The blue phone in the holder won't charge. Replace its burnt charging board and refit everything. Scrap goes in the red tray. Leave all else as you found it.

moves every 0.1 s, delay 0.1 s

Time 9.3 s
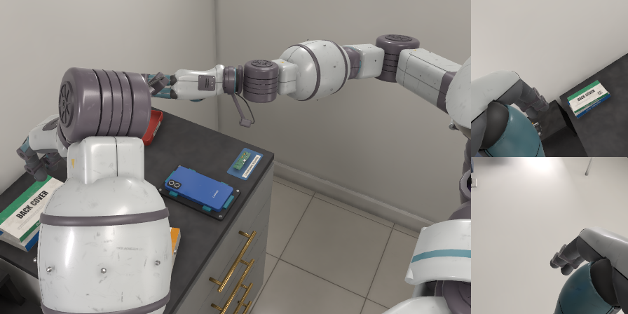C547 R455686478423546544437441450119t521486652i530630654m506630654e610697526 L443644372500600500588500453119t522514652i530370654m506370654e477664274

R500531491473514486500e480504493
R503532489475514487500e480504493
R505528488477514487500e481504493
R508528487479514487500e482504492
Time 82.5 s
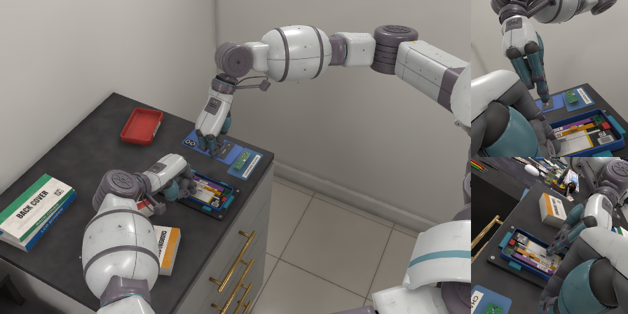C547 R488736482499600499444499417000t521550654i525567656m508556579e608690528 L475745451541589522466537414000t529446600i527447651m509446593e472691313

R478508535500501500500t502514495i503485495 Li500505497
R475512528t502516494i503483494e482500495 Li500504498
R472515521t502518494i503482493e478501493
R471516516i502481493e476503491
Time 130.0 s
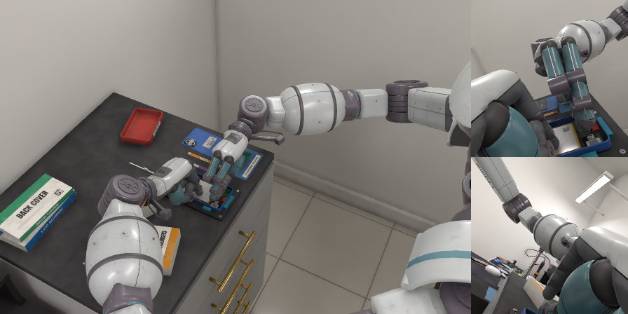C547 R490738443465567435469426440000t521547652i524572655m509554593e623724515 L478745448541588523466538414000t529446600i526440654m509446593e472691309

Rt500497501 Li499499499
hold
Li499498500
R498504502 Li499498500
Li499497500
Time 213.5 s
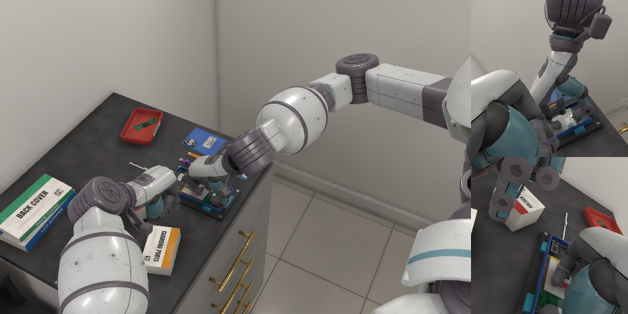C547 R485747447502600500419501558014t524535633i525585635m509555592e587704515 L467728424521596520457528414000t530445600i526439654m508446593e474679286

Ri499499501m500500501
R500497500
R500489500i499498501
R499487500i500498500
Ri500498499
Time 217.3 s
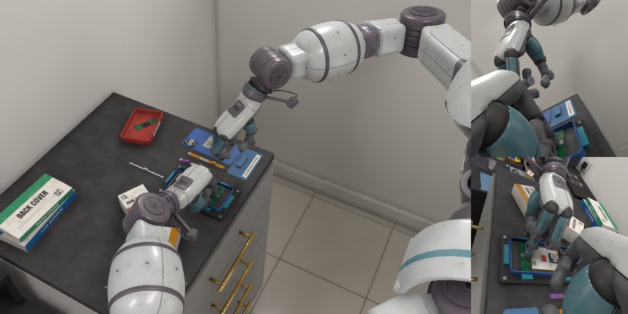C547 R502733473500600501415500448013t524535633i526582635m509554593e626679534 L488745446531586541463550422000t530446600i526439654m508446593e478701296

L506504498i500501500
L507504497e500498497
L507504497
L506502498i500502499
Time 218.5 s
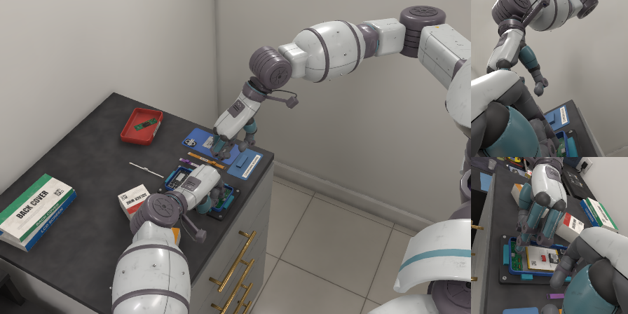C547 R502732473500600501415500448013t524535633i526582635m509554593e626679534 L493742444531586540463550421000t530445600i526441653m508446593e478699293

Li500499500
Li500501500
Ri500498500 L500499500
Rt500503500i500495500 L500491500i500501500
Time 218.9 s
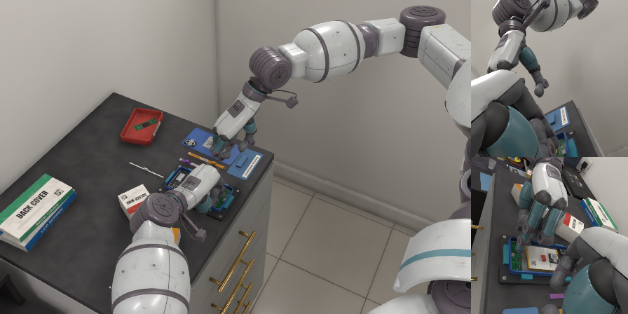C547 R502733473500600501415500448013t524535633i526582635m509554593e626679534 L493742444531586540463550421000t530445600i526441653m508446593e478699293

Rt500504500 L497483497499500500500e495486498
Ri500496500 L485483486495501503500e493475493
R498501499499499500500i500498500 L474487474491501505500i500501500e494471488
R488504492497493498500t500502500 L468490467489501505500e495471486
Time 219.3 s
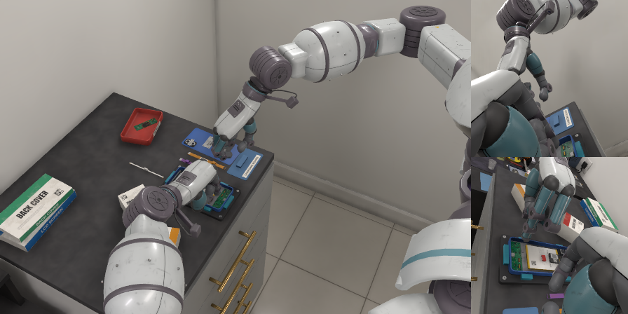C547 R502732473500600500415500448007t524538633i526577635m509554593e626679534 L489736440528589536461545419000t530445600i526440654m508446593e477693291

R478507485495487496500t500499500i500498499 L468492468489501505500e496474489
R473508484495485495500t501502499i501495498m500500497 L473495474490501505500e497479493
R474508485495486495500t500499500i500499500m499500500 L481496482493501503500e498485496
R476509485494487495500t500501501i500502501 L490498491496501502500
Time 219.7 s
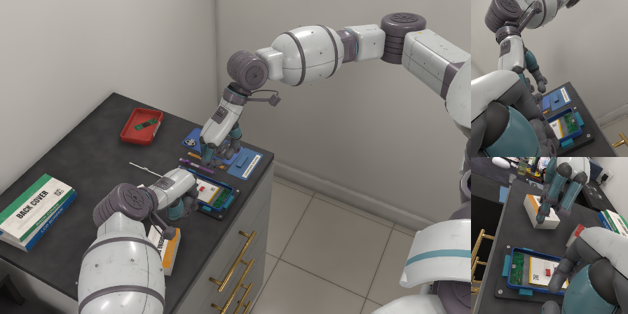C547 R493735467506600494426501433004t524540632i527573634m509555592e614683531 L476733427522595522458530414000t530445600i526440654m508446593e475682286

R476508484494486495500
R470510481493483494500
R466513479493481494500
R476513485495487496500
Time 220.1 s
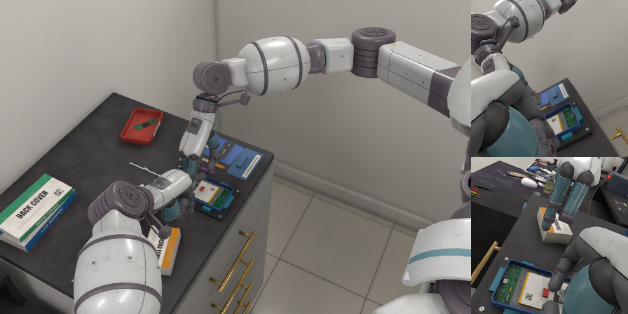C547 R482739459517598486444498417005t524540634i527576635m508554593e594689524 L475732426521596520457527414000t530445600i526440654m508446593e475680286

R491510494
R501504500
hold
hold
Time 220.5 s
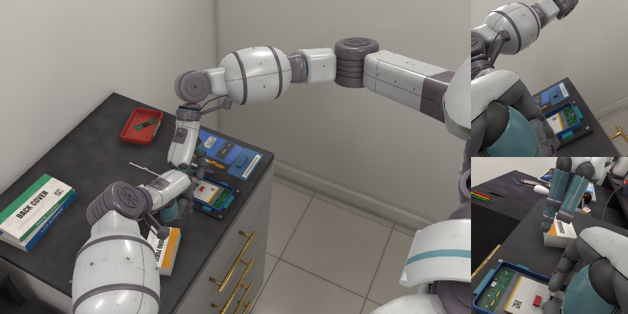C547 R478743456521597485451497413005t524540634i527576635m508554593e583693518 L474733425521596520457528414000t530445600i526440654m508446593e475680286

hold
hold
hold
R505502497501504499500
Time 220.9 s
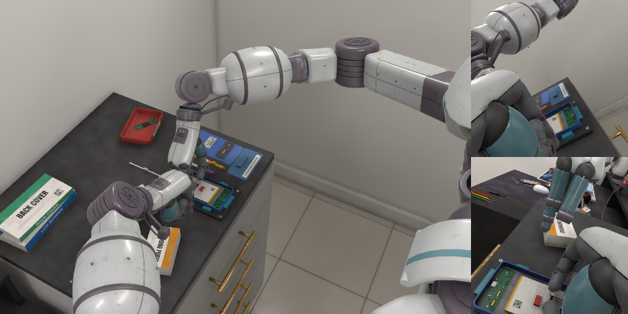C547 R477743456520597485451497413005t524540634i527576635m508554593e584693518 L474733425521596520457528414000t530445600i526440654m508446593e475680286

R509505494502508499500
R507506495502507499500
R502505498e503498503
R499505499
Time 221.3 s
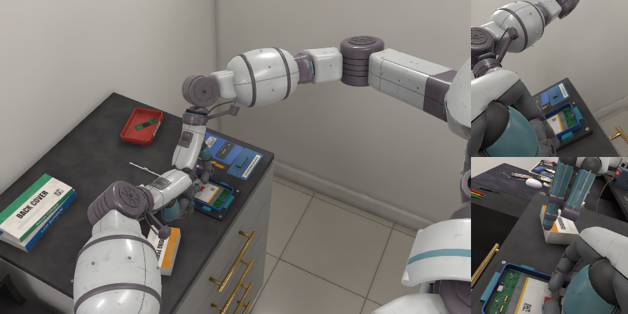C547 R480745454521597485443500418005t524540634i527576635m508554593e587693520 L475733426521596520457528414000t530445600i526440654m508446593e475680286

R500505500
hold
hold
R500500500
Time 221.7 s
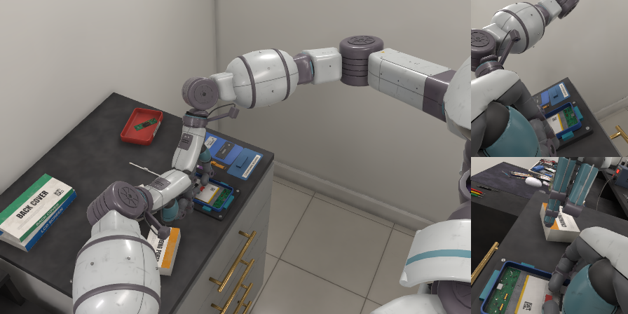C547 R480746454521597485444500417005t524540634i527576635m508554593e587693520 L474733425521596520457528414000t530445600i526440654m508446593e475680286

hold
hold
hold
Rt500504500i500496500
Rt500505500i500495500
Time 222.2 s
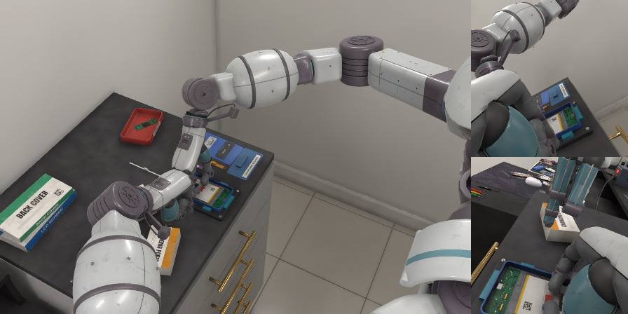C547 R480746454521597485444500417004t524541634i527576635m508554593e587693520 L474733425521596520457528414000t530445600i526440654m508446593e475680286

Rt500505500i500495500
Rt500504500i501495500
Rt500500499i500499499
Rt500502498i500497498m501500498
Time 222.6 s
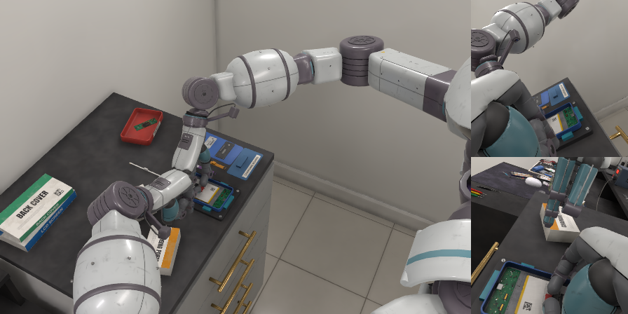C547 R480746454521597485444500417000t524544634i527572636m508554593e587693520 L474733425521596520457528414000t530445600i526440654m508446593e475680286

Rt501503497i501496497m501499496
hold
Rt501504498i501495498m500500496
Rt500505498m500500496
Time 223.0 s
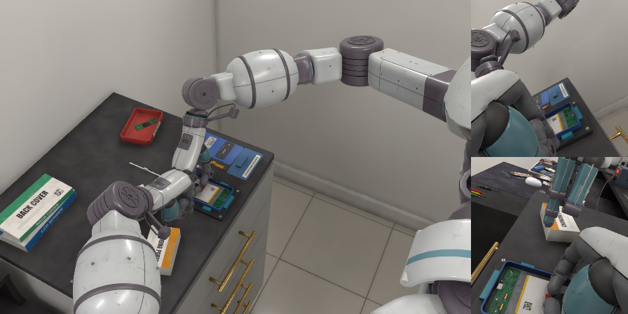C547 R480746454521597485444500417000t525543633i527572635m509554589e587693520 L474733425521596520457528414000t530445600i526440654m508446593e475680286

Rm500500496
Rm500500496
hold
R500498500m500500496
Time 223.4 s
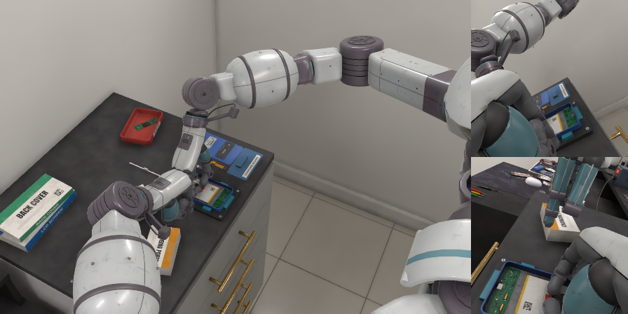C547 R480746454521597485444500417000t524543633i527572636m509554584e587693520 L474733425521596520457528414000t530445600i526440654m508446593e475680286

R500495500
R500492500m500501497
R500491500
R500493500
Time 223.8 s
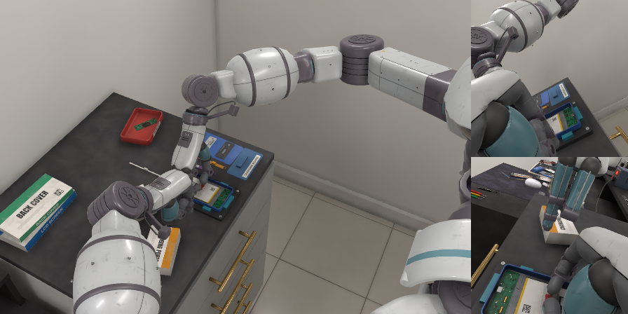C547 R480743454521597485444500417000t524543633i527572636m509555580e587692520 L474733425521596520457528414000t530445600i526440654m508446593e475680286

Rm500501499
hold
hold
R507501496
R514502493499499500500
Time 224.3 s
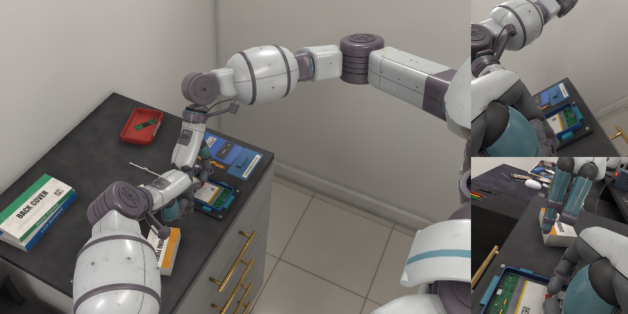C547 R480743454521597485444500417000t524543633i527572636m509556579e587691520 L474733425521596520457528414000t530445600i526440654m508446593e475680286

R518502491499498500500
R519502490
R519502490500498500500e512499505
R518502490e511498505
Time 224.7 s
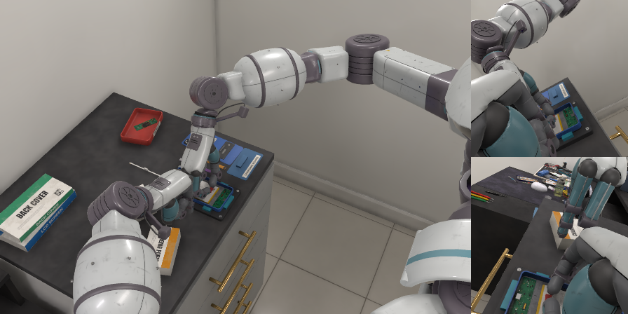C547 R488744450521597485445499416000t524543633i527572636m509556579e593692523 L474733425521596520457528414000t530445600i526440654m508446593e475680286

R516501491499498500500e510500503
R513502493e508502502
R507501496
hold
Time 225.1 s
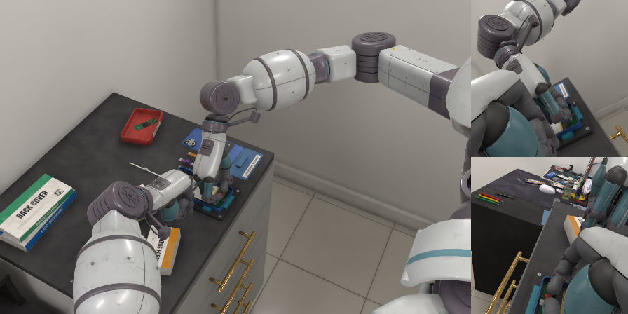C547 R494744446521597485447498415000t524543633i527572636m509556579e596693524 L474733425521596520457528414000t530445600i526440654m508446593e475680286

R500499500
R500499500
hold
R500503500500499500500
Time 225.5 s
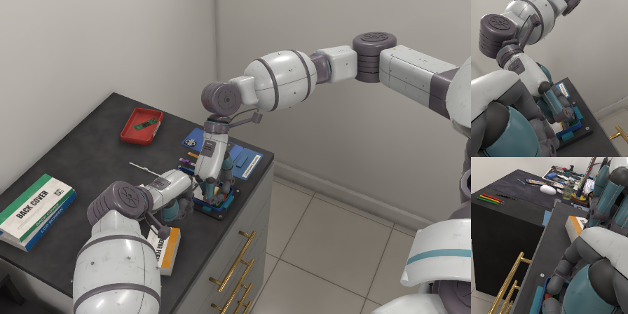C547 R495744446521597485447498415000t524543633i527572636m509556579e596692524 L474733425521596520457528414000t530445600i526440654m508446593e475680286

R499505499
R499507499
R499506500
hold
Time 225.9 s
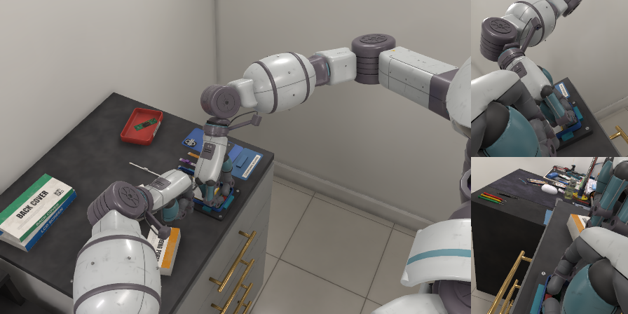C547 R494747446521597485448498415000t524543633i527572636m509556579e596694523 L474733425521596520457528414000t530445600i526440654m508446593e475680286

hold
Rt500503499i500497498
R500501500t500501500i500499500
Rt500499500i500501500
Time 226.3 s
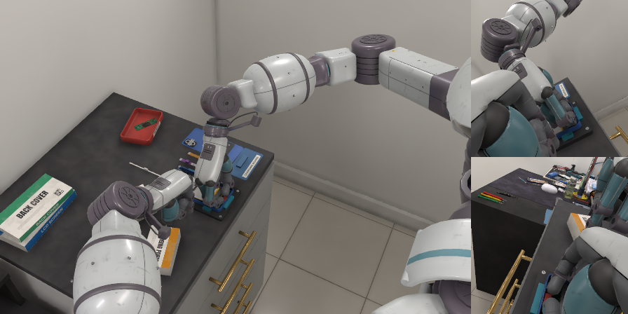C547 R494747446521597485448499415000t524543633i527571636m509556579e596694523 L474733425521596520457528414000t530445600i526440654m508446593e475680286

hold
Rt500498500i500502500
Ri500502500
Rt500496500i500504500
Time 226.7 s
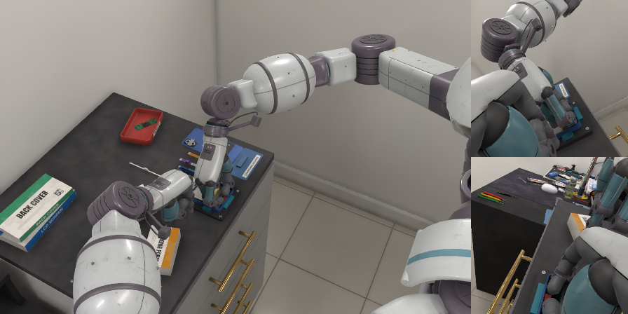C547 R494747446521597485448498415001t524542633i527572635m509556579e596694523 L474733425521596520457528414000t530445600i526440654m508446593e475680286

Rt500496500i499505500
Rt500496500
Rt500497500
Ri500502501
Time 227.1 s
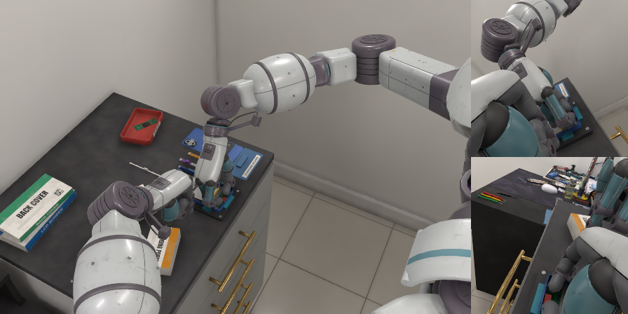C547 R494747446521597485448498415008t524538633i527577635m509556579e596694523 L474733425521596520457528414000t530445600i526440654m508446593e475680286

hold
L500500500
Ri500501501
hold
R500501500t500499501
R499497501
R498493502t500501500i500499499m500499514
R494491503t500503500i500499499m500499513
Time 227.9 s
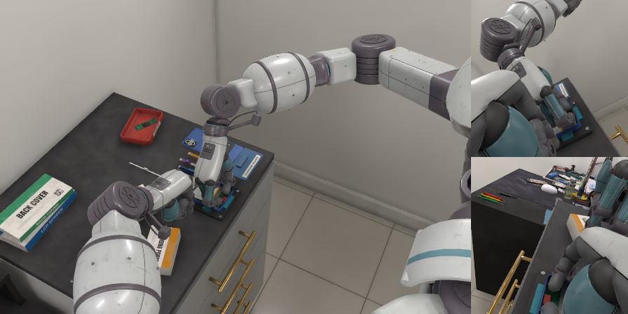C547 R494746446521597485448498415009t524537633i527577636m509556579e596694523 L474733425521596520457528414000t530445600i526440654m508446593e475680286

R492491503
R494494502m500500503
hold
hold
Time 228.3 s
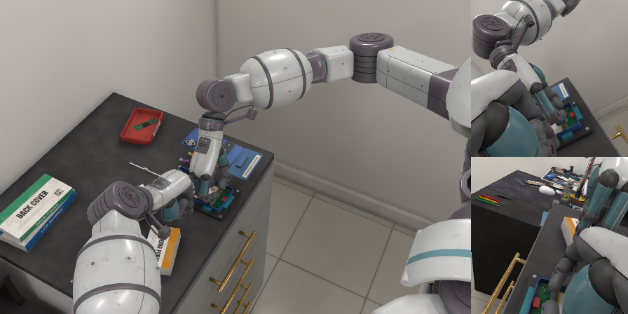C547 R492743447521597485448498415005t525540633i527576635m509554593e594692523 L474733425521596520457528414000t530445600i526440654m508446593e475680286

hold
R504491507500501501500
R508482516501503502500
R513480527505511504500e532481517
R516484535508519507500e546477521 L502500501
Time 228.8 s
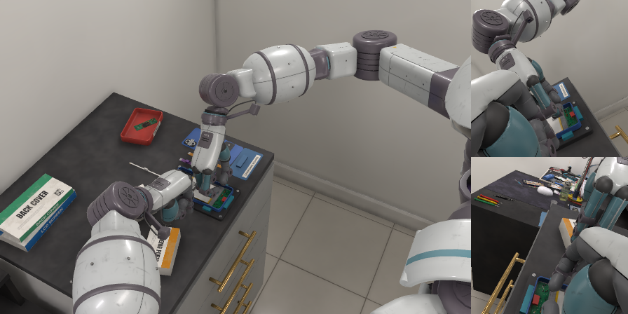C547 R494738452518597486444499417005t525540633i527576635m509554593e601688527 L474733425521596520457528414000t530445600i526440654m508446593e475680286

R518486539509523509500e555477520 L509501508502500498500
R518489537509523509500 L517503516505499497500
R513491530508519507500 L525505524508499496500
R508494520506513505500 L530508529511499495500
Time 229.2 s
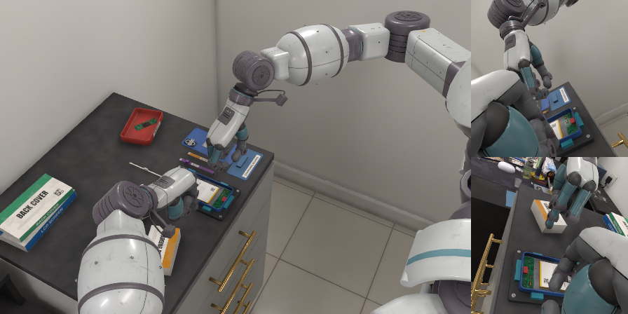C547 R500733467505600495422500437005t525540633i527576635m509554593e619681533 L478733429523594524458532415000t530446600i526440654m508446593e475682287

R503497510504507503500 L531509530511499494500e504527511
L528511527510499494500e505525511
R500500501 L518514518507499497500
L507516507
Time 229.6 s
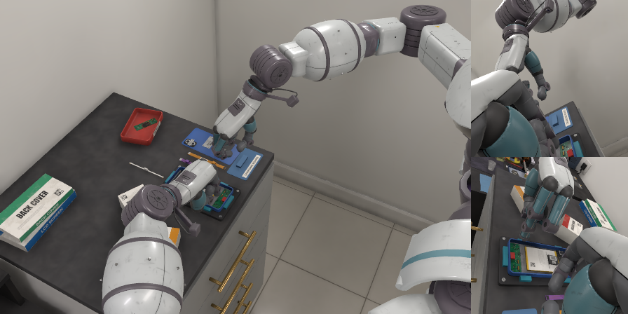C547 R502731473499600501415500448005t525540633i527576635m509554593e626678534 L493737443531587539463548421000t530446600i526440654m508446593e477695293

L502511501
R500500499 L501504500501500499500
hold
hold
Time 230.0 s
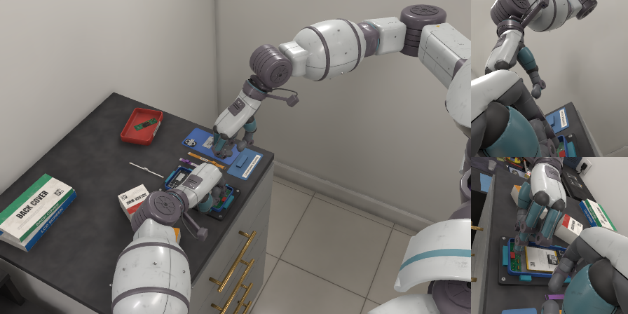C547 R502731473500600501415500447005t525540633i527576635m509554593e626679534 L494741444531586540463550422000t530446600i526440654m508446593e478698293

L499505500
L499511500
L500513500
L500512500
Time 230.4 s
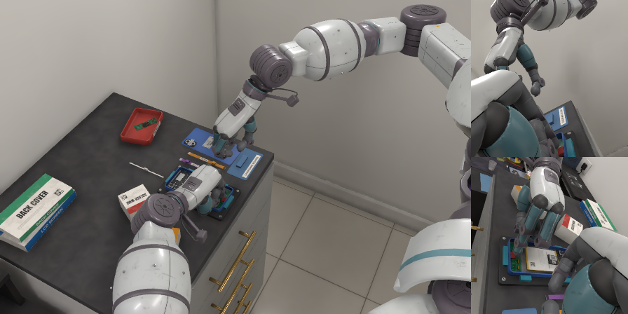C547 R502731473500600501415500447005t525540633i527576635m509554593e626679534 L494744444532586540463550422000t530446600i526440654m508446593e479700293

L500511500
L500515499e501503501
L500519500
L500522500
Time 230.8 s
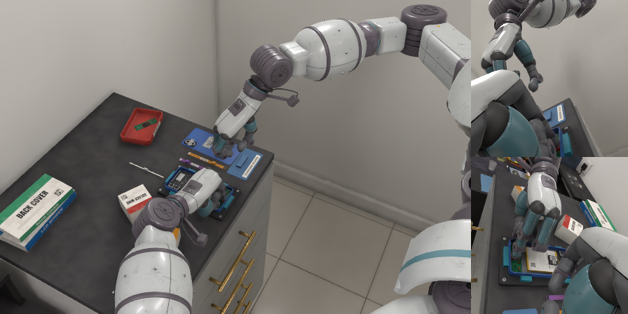C547 R502731472499600501415500447005t525540633i527576635m509554593e626678534 L494745444531585541464551422000t530445600i525438654m508446593e479701293

L500516501i501503499
L501509502i501505499
L501502502
L501495501i501505498
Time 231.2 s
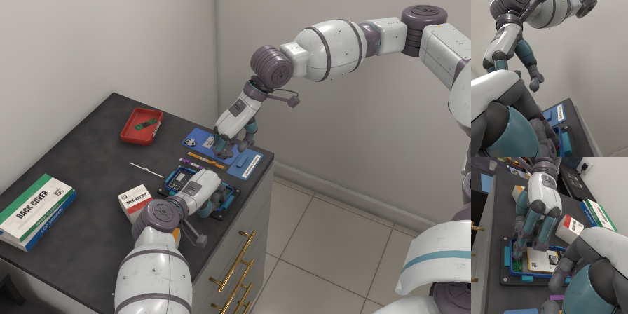C547 R502731472500600501415500447005t525540633i527576635m509554593e626679534 L494745444532585541464551422000t530445600i526438654m508446593e479701293

L501489500i501505498
L500486500i500502499
L500490500i499499501e496491499
L500497500i499498501e498494500
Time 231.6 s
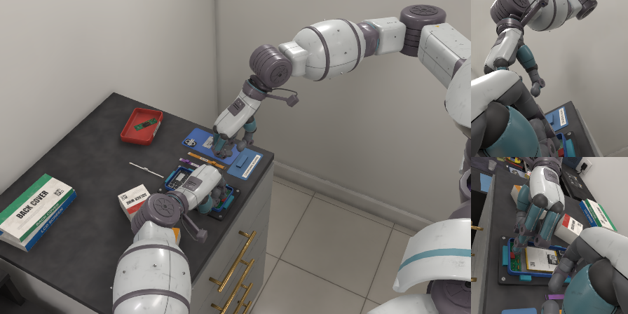C547 R502731473500600501415500447005t525540633i527576635m509554593e626679534 L494741444531586540463550422000t530445600i527443652m508446593e478699293

Le500498500
hold
Li500501500
hold
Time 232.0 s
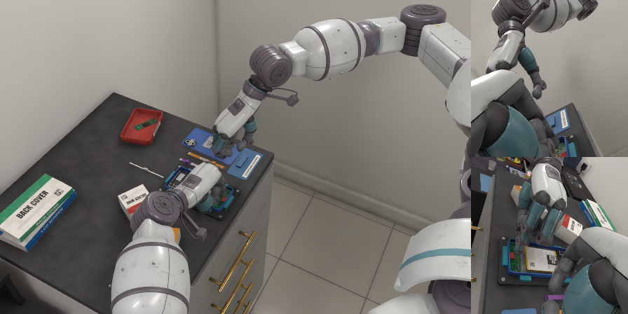C547 R502731473500600501415500447005t525540633i527576635m509554593e626678534 L494741444531586540463550422000t530445600i526440654m508446593e478697293

L500495500i500501500
L499488501
L488487506
L471492515
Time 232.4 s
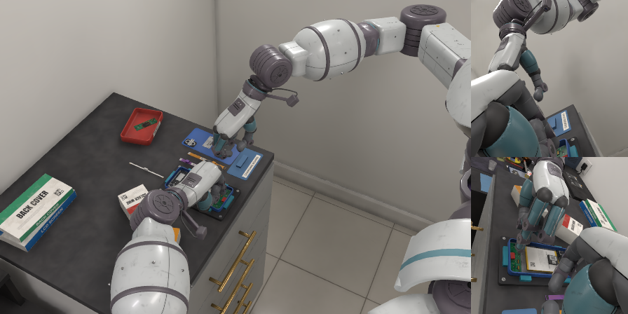C547 R502731473500600501415500447005t525540633i527576635m509554593e626678534 L493738444531586540463550422000t530445600i526440654m508446593e478696293

L460498522e493501528
L456502524e493501532
L465506519
L482512510
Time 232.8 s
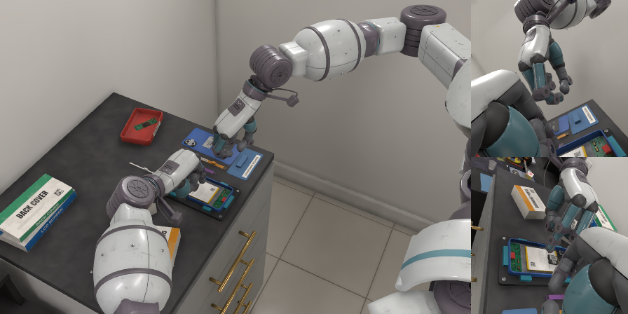C547 R502731473500600501415500447005t525540633i527576635m509554593e626679534 L476737454532586540463550422000t530445600i526441654m508446593e475697307

L495513502
hold
hold
hold
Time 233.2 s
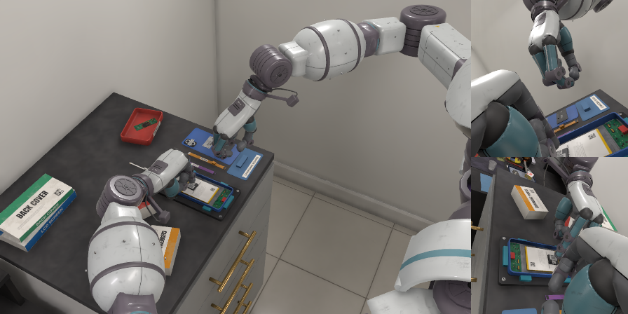C547 R502731473500600501415500447005t525540633i527576635m509554593e626679534 L473740455532586540463550422000t530445600i526441654m508446593e475699308

hold
hold
L500505500
L500509500
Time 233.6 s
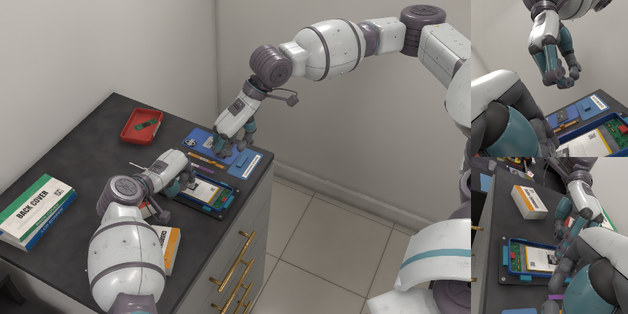C547 R502731473500600501415500447005t525540633i527576635m509554593e626679534 L473741455531586540463550422000t530445600i526441654m508446593e476700308

L500510500
L500507500
L502504497
L504501493
